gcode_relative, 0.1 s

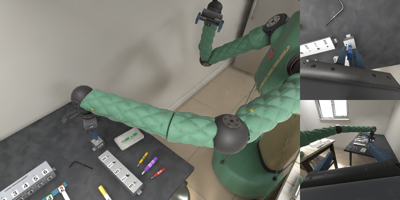R 513 -54 365, 23 97 -7, 95 -21 22, 110. L 978 496 94, 0 0 -100, 44 -90 0, 22. Camera 661 1010 798, 11 -73 -68, -99 -14 -1

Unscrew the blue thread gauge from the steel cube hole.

T2 G91 G1 X0.2 Y-0.1 Z-0.3 A0.0 B-0.4 C-0.2 S8.4
